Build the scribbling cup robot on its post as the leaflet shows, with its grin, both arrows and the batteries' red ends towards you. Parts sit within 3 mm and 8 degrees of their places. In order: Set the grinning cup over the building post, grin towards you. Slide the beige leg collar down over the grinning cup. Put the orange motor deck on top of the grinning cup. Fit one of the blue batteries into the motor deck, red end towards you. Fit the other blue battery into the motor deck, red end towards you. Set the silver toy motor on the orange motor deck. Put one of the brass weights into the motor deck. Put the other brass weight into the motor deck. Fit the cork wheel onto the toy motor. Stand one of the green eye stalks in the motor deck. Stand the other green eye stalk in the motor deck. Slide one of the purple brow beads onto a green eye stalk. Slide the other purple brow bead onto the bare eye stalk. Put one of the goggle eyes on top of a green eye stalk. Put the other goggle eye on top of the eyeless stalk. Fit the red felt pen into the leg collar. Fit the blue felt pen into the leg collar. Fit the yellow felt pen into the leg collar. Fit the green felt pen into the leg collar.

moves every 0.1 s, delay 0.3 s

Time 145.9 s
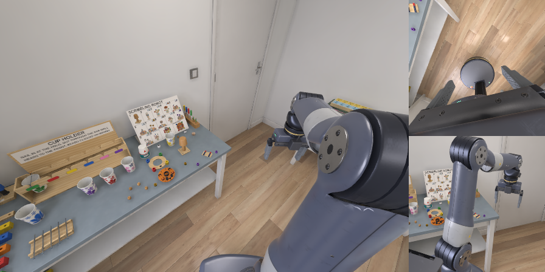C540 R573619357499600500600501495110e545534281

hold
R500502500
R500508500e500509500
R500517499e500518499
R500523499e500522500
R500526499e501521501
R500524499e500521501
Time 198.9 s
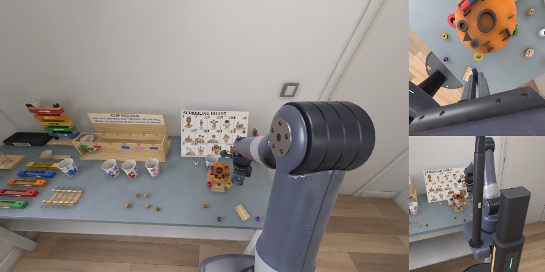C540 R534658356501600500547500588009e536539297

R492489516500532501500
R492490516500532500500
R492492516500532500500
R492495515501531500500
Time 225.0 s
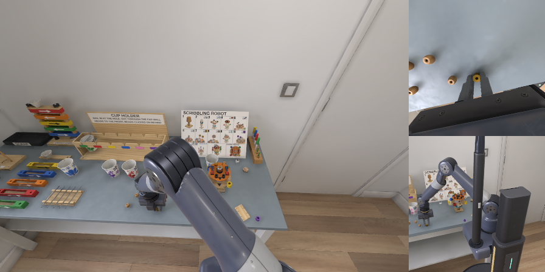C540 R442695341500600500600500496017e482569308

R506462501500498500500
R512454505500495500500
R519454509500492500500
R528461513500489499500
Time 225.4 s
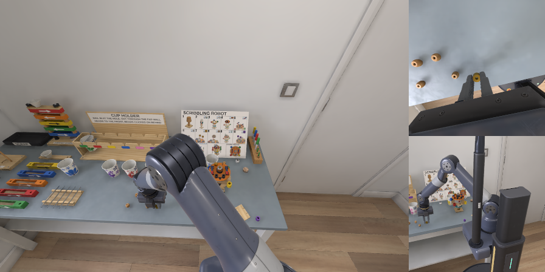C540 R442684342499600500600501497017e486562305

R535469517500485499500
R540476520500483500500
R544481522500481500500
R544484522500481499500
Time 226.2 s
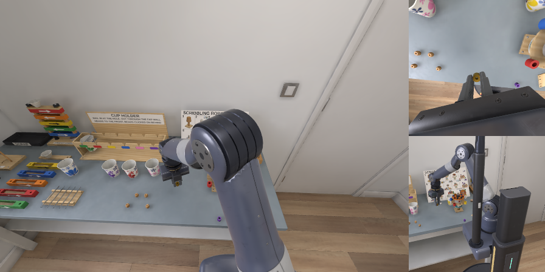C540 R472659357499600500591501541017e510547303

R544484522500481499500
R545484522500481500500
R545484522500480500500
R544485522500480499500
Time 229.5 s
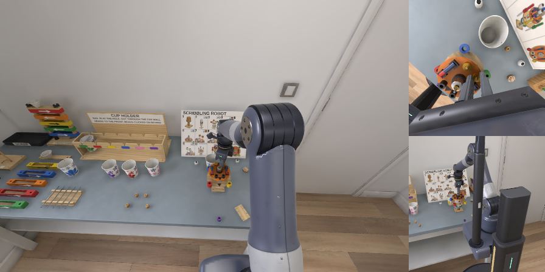C540 R521660383499600499538501592017e530550316

hold
hold
hold
R500490500
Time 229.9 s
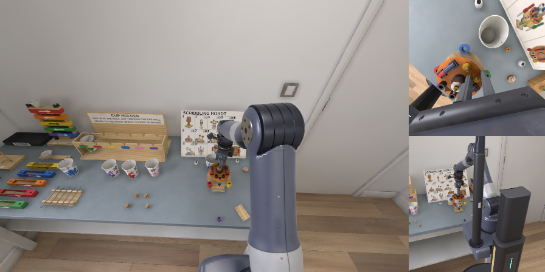C540 R521661383498600500538501592022e531550316

R501480500500501500500
R505476501501505500500
R511479503500510500500
R520489507500517500500
R527501511500524500524
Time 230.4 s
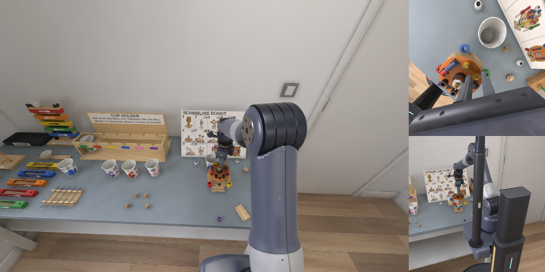C540 R521654383498600500541500591022e531548313

R531511513500528500500
R532516514500530500500
R533520513500530499500
R533522513501530499500
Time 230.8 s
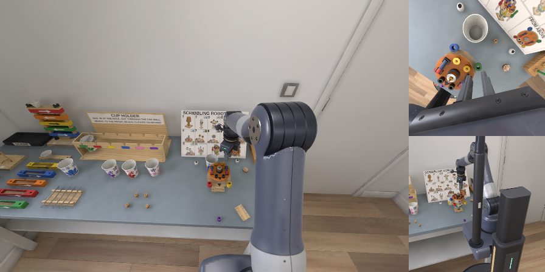C540 R530652387498600500564501577028e536549316

R533524513501531500500
R532526514500531500500
R531531513500530499500
R530536512500527499500
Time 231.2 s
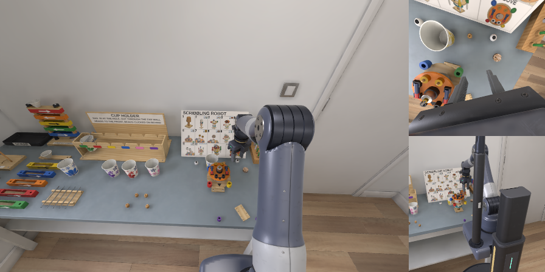C540 R546663394499600501594501534046e542556323

R522537509501520500500
R514535505501513500500
R506527502
R502517500500502500500
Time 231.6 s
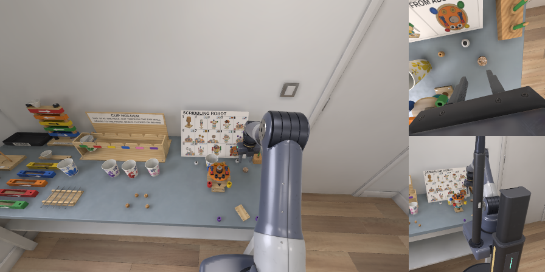C540 R557676399500600500600500499046e548567333

R500507499
hold
hold
hold
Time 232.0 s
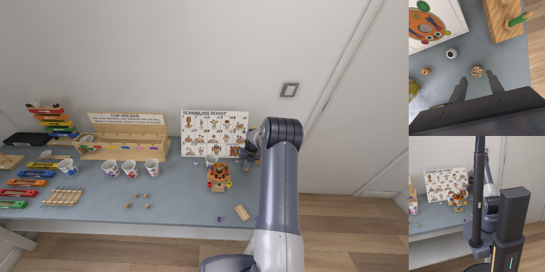C540 R560687400500600500599500490046e550572336

hold
R501505500501499500500
R501511499
R500516499500499500500
R500516499
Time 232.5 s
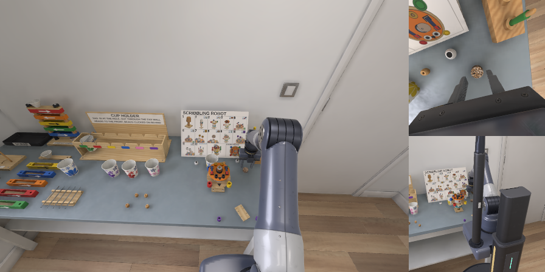C540 R560687400500600500600500490046e550573337

R500512499
R500506499
R500503499
hold
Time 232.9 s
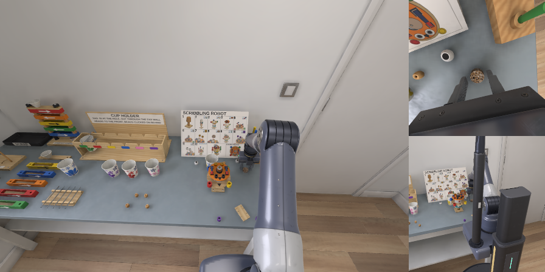C540 R560694400500600500600500491046e550576339

hold
R501499500500500500460
R501499500500500500460
R500499499500500500460
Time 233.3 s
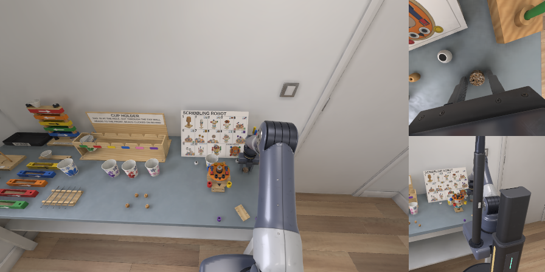C540 R560695400500600501600500491046e550577339

R500499499500500500463
hold
hold
hold
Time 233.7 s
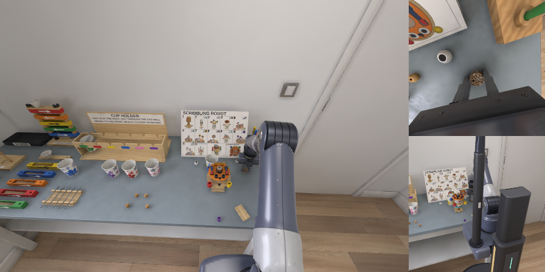C540 R560695400500600500600500491031e550577339

hold
R500492499
R500483499
R497471497
R493462494
R485457490
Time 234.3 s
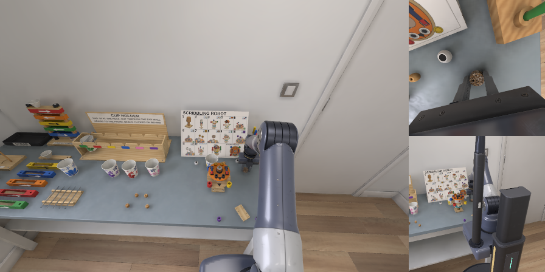C540 R560693400500600500600500491031e550575338

R478456485500499500500
R472460481
R469462479500499500500
R467464478
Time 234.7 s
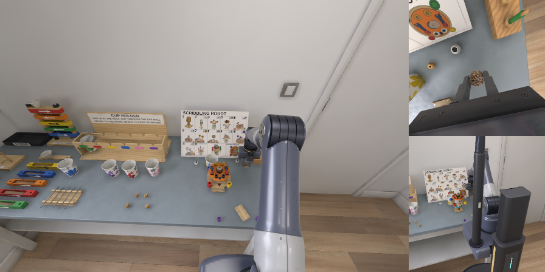C540 R554674396500600501600500492031e546563329

R467464478500498500500
R468464479
R468464478499499501500
R468465478499499501500
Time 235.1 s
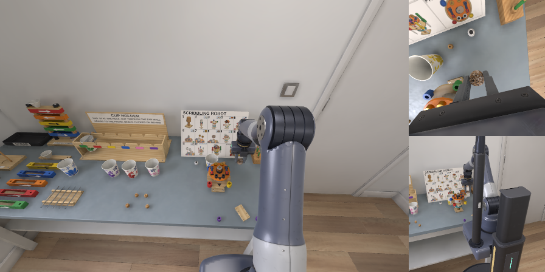C540 R541660388500600501600500493031e538551317

R470468480
R473477482500499500500
R478489484
R486506490500499501500
